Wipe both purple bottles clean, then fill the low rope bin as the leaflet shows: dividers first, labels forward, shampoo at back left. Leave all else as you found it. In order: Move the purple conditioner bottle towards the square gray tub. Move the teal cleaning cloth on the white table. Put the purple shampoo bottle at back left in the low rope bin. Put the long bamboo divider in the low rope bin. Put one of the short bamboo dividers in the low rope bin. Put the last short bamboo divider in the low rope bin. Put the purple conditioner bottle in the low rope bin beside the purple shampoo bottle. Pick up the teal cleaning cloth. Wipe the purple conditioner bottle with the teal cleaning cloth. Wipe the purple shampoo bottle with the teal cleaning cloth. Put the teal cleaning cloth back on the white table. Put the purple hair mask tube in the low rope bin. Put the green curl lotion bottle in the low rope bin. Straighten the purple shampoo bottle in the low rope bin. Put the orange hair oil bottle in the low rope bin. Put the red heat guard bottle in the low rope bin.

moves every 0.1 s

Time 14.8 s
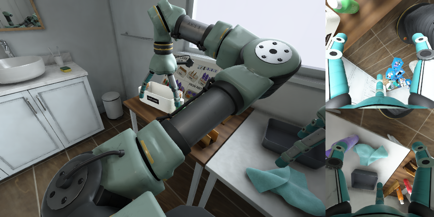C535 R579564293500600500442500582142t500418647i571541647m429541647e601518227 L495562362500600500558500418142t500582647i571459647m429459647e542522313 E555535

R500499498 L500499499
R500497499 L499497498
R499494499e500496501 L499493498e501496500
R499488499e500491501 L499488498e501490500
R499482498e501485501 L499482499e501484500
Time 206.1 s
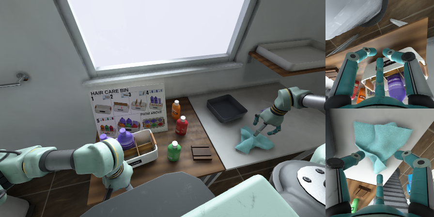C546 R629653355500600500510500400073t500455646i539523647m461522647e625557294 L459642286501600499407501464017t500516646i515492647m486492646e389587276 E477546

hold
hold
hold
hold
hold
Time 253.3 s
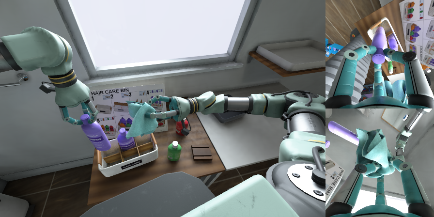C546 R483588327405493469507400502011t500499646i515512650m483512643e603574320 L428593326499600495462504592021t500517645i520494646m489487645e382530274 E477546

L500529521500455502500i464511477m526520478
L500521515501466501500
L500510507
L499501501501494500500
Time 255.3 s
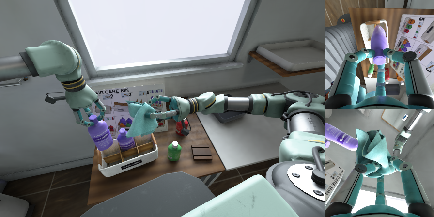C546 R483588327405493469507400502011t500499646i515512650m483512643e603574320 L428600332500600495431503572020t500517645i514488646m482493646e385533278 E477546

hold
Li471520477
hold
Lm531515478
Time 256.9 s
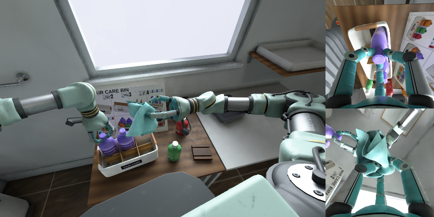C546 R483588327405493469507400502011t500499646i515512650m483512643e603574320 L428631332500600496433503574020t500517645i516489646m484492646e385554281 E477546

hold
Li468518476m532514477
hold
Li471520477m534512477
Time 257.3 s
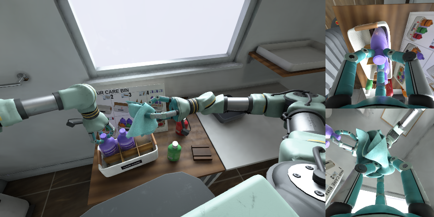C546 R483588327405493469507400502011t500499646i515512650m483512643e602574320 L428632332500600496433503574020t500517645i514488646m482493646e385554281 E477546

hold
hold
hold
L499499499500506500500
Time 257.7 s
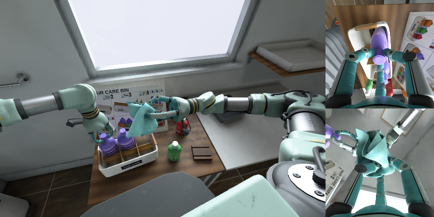C546 R483588327405493469507400502011t500499646i515512650m483512643e602574320 L428632332500600496433503574020t500517645i515488646m483493646e385554281 E477546

L499498499500511500500i471520476m534512477
L498498499500515500500
L499499498500516500500
L499500498500517500500
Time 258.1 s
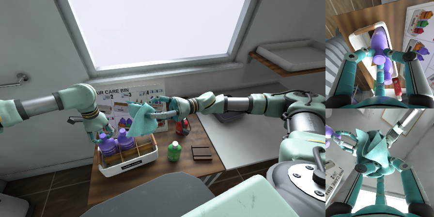C546 R483588327405493469507400502011t500499646i515512650m483512643e603574320 L427632332499600496448503585020t500517645i515489646m483492646e385555281 E477546

L500500498500516500500i471521476m534511477
L500500499500511500500
hold
hold
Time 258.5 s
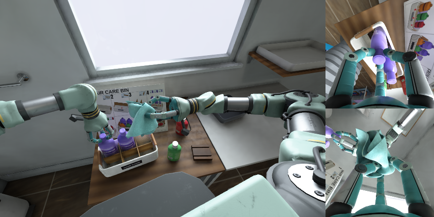C546 R483588327405493469507400502011t500499646i515512650m483512643e602574320 L427632332499600496458503591020t500517645i516489646m484492646e385557281 E477546

hold
L499498499
hold
hold
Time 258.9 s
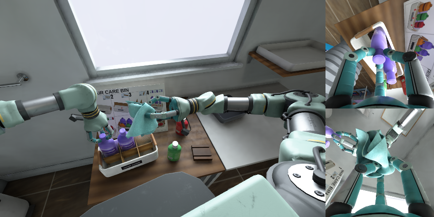C546 R483588327405493469507400502011t500499646i515512650m483512643e602574320 L427632332498600496458503591020t500517645i517490646m485490646e385557281 E477546

L500498498
hold
hold
L499498499
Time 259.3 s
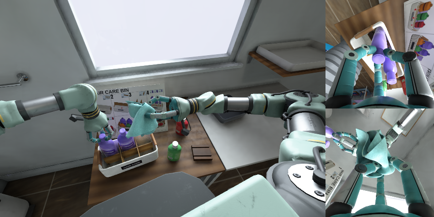C546 R483588327405493469507400502011t500499646i515512650m483512643e603574320 L427632332498600496458503591021t500517645i521495646m489486645e385557281 E477546

Li465514476m527518480
Li463511476m524520481
Li462510475m523521481
Lt500481490i466509480m521517485
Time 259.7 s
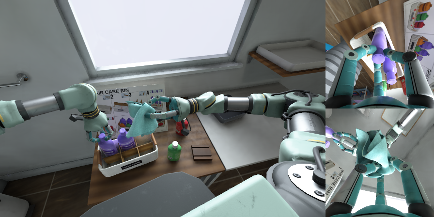C546 R483588327405493469507400502011t500499646i515512650m483512643e603574320 L427632332498600496458503591021t500517645i521495646m489487645e385556281 E477546

Lt500492497i485505494m510508495
Lt500501500i501501500m501499499
L499499498t500502500i502501500m500498499
Lt500503499i502500499m499498499
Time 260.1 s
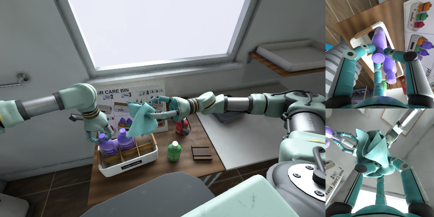C546 R483588327405493469507400502011t500499646i515512650m483512643e602574320 L427632332498600496458503591026t500519646i524494647m488485645e385556281 E477546

Lt500503499i503499499m498498499
Lt500508500i505494499m490497500
Li503493500m488498501
Lt500506501i500494500m489501501
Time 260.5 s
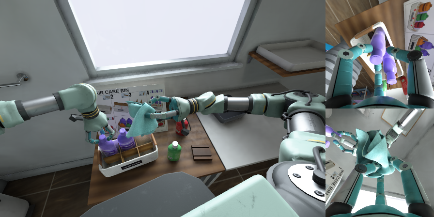C546 R483588327405493469507400502011t500499646i515512650m483512643e602574320 L427632332498600496459503591040t500527646i527488646m478483645e385557281 E477546

Lm494502502
Lm498502501
Li499499500
L500498499
L500490499
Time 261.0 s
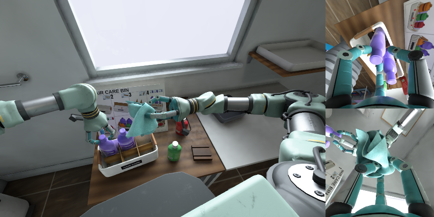C546 R483588327405493469507400502011t500499646i515512650m483513643e603574320 L427632332498600496458503591042t500529646i525486646m475485647e385557281 E477546

L500478499
L500467499
L500460499
L500456499
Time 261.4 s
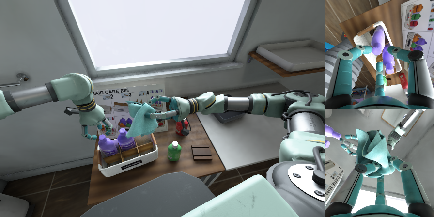C546 R483588327405493469507400502011t500500646i515512650m483513643e603574320 L427621332498600496459503591042t500529646i525486646m475485647e384550280 E477546

L500453499
L500464498
L500480498
hold
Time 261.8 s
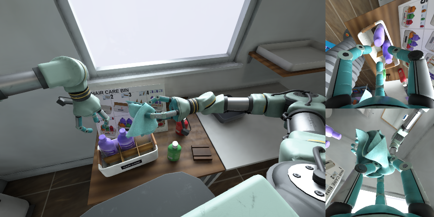C546 R483588327405493469507400502011t500500646i515512650m483513643e602574320 L427610332498600496458503591042t500529646i525486646m475485647e384541280 E477546

hold
hold
B500499500
B499494500
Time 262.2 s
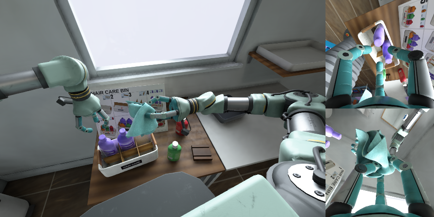C546 R483588327405493469507400502011t500500646i515512650m483513643e603574320 L428610332499600496458503591042t500529646i525486646m475485647e385541280 E477546

B497486500
B496478500
B495471500
B493463500
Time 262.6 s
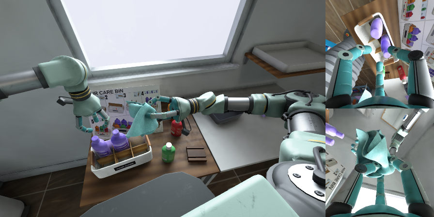C546 R484588327405493469507400502011t500500646i515512650m483513643e602574320 L428610332499600496459503591042t500529646i525486646m475485647e384541280 E477546

B491457500
B491452499
B490447499
B489443500
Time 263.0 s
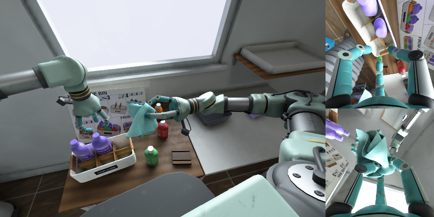C546 R483588327405493469507400502011t500500646i515512650m483513643e600574319 L428610332499600496459503591042t500529646i525486646m475485647e382541279 E477546

B489441500
B489439500
B488438499
B488439499
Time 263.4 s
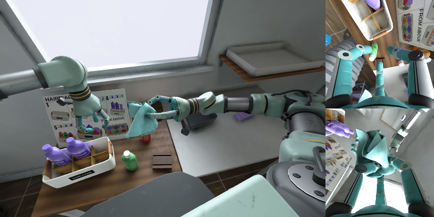C546 R483588327405493469507400502011t500500646i515512650m483513643e599574319 L428610332499600496458503591042t500529646i525486646m475485647e381541279 E477546

B489441500
L499499498500500500500 B490444500
L497499498 B490448500
B491453500
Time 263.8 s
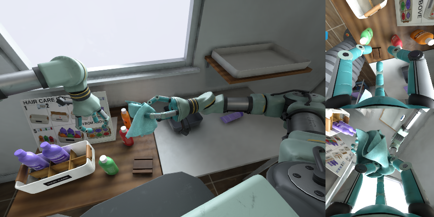C546 R483588327405493469507400502011t500500646i515512650m483513643e599574319 L427610332498600496458503591042t500529646i525486646m475485647e381541279 E477546

B492459500
B493466499
B495473499
L498499498 B497480500
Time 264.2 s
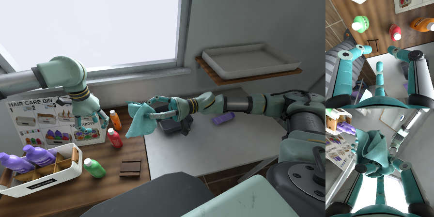C546 R482588327405493469507400502011t500500646i515512650m483513643e600574320 L427609332498600496458503591042t500529646i525486646m475485647e382541279 E477546

B498488500
hold
hold
hold
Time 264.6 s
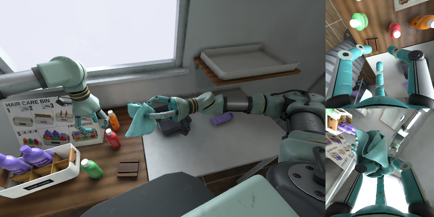C546 R483588327405493469507400502011t500500646i515512650m483513643e602574320 L427610332499600496458503591042t500529646i525486646m475485647e384541279 E477546

hold
hold
hold
hold
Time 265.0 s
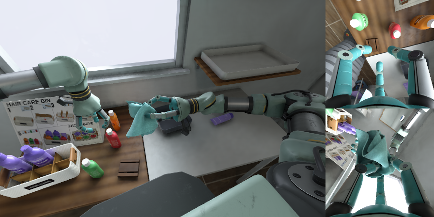C546 R483588327405493469507400502011t500500646i515512650m483513643e602574320 L428610332498600496458503591042t500529646i525486646m475485647e385541280 E477546

hold
hold
hold
hold
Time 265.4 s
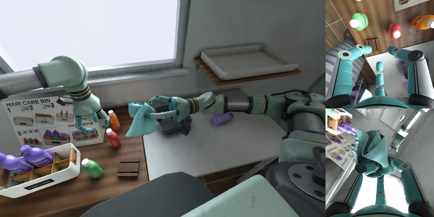C546 R483588327405493469507400502011t500500646i515512650m483513643e603574320 L428610332498600496458503591042t500529646i525486646m475485647e385541280 E477546

hold
R509511500508495495500
R518523502516489490500
R524532504522485486500
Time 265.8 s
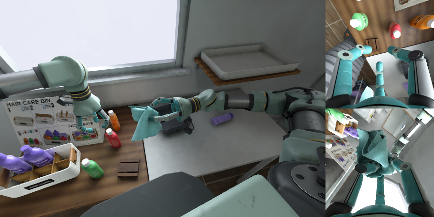C546 R487594328408504461500400490011t500499646i515513650m482512643e602572321 L428610332498600496458503591042t500529646i525486646m475485647e385541280 E477546

R524534504523484484500
R524535503523484484500
R523534502523484484500
R524534502523484484500
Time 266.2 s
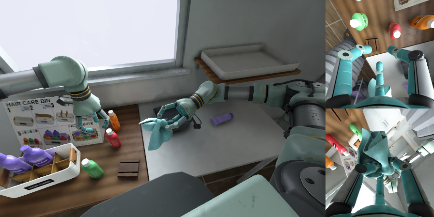C546 R496608329420533450487409461011t500499646i514513650m483511642e601567323 L428610332498600496458503591042t500529646i525486646m475485647e385541280 E477546

R524534503523484484500
R524534503523484484500
R523534502523484484500
R523534502523484484500
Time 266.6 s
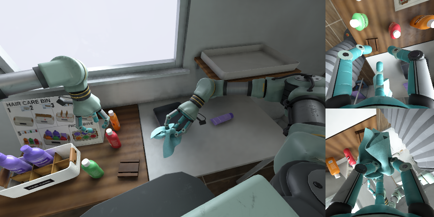C546 R506621330439561449481427435011t500499646i513514650m483510642e599563325 L428610332498600496458503591042t500529646i525486646m475485647e385541280 E477546

R523534501524484484500
R523534501524484484500m518489490
R523534500523484484500e490491508
R524534501523484484500t500526481e490491508
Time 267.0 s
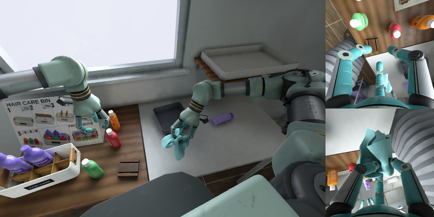C546 R515635331463584460485452414011t500499646i512514650m482510641e597560327 L428610332498600496458503591042t500529646i525486646m475485647e385541280 E477546

R524535501523484485500
R523535501524483485500
R523535500523484484500
R522535500523485485500
